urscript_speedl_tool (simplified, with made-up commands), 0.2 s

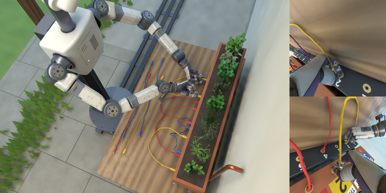R 177 1282 599, 87 16 -47, 33 54 77, 0, tips 16 43 123, 24 49 125, 6 45 121, -10 43 56, -22 41 51. L 245 1385 772, 95 15 -27, 30 -66 69, 0, tips 13 -42 122, 22 -47 124, 4 -59 127, -10 -43 56, -22 -42 51. Base. Camera 1422, -9 90 42, 99 10 0

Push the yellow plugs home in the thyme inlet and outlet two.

right: speedl(in_tool([0.001, -0.003, 0.002, 0.00, 0.00, 0.00]), a=5)
right: rq_move(255)
right: set_thumb([0.000, 0.000, 0.000])
right: set_index([0.000, 0.000, 0.000])
right: set_middle([0.000, 0.000, 0.000])
right: set_ring([0.000, 0.000, 0.000])
right: set_little([0.000, 0.000, 0.000])
left: speedl(in_tool([0.000, 0.005, 0.002, 0.00, 0.00, 0.00]), a=5)
left: rq_move(254)
left: set_thumb([0.000, 0.000, 0.000])
left: set_index([0.000, 0.000, 0.000])
left: set_middle([0.000, 0.000, 0.000])
left: set_ring([0.000, 0.000, 0.000])
left: set_little([0.000, 0.000, 0.000])
set_base([0.000, 0.000, 0.00])
